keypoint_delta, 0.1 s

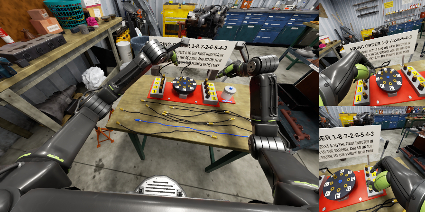R 333 337 517, -44 80 40, 64 -3 76, 14, tips 15 26 124, 15 68 125, 6 43 74, -10 41 66, -22 39 59. L 90 278 537, 49 82 31, 3 34 -94, 0, tips 14 -43 124, 16 -53 126, 6 -44 72, -10 -40 64, -21 -40 58. Base. Head 3 49. Camera 569, 0 76 65, 100 0 0

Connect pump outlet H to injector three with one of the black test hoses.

R500500500497500496503500503t500500500i500500500m500500500r500500500l500500500 L493484532508492511507486518t502487495i502513495m500500497r500500497l501500498 E499500
